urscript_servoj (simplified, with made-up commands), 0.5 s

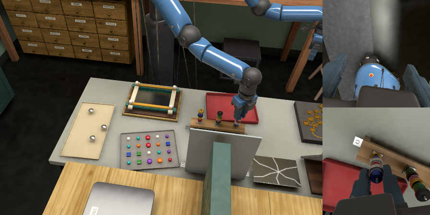R joints -15 44 47 -1 -90 20, 664 -80 133, 0 0 -100, -10 -99 0, 23. L joints 35 36 66 1 -102 0, 547 528 170, 0 0 -100, 57 -82 0, 94. Torso joints 826. Base. Camera 1187 -816 1078, -58 36 -73, 53 85 0
right: servoj([-0.2533, 0.7624, 0.8148, -0.0158, -1.5732, 0.3554])
right: rq_move(192)
left: servoj([0.6168, 0.6302, 1.1477, 0.0134, -1.7774, -0.0024])
left: rq_move(0)
set_torso([0.826])
set_base([0.000, 0.000, 0.0000])

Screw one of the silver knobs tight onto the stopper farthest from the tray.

right: servoj([-0.2559, 0.7161, 0.9198, -0.0151, -1.6313, 0.3528])
right: rq_move(164)
left: servoj([0.6173, 0.6282, 1.1523, 0.0136, -1.7796, -0.0027])
set_base([0.000, 0.000, 0.0002])
